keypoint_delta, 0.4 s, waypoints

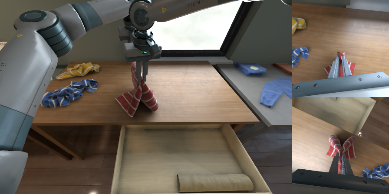R -20 304 419, -5 98 17, -96 -1 -27, 12. L -79 304 647, -5 98 17, 96 0 27, 12. Base. Head 0 45. Camera 1330, 0 71 70, 100 0 0

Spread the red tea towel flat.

R563492501482500500500500490 L503491471481501502497501491 B500500500 E500499
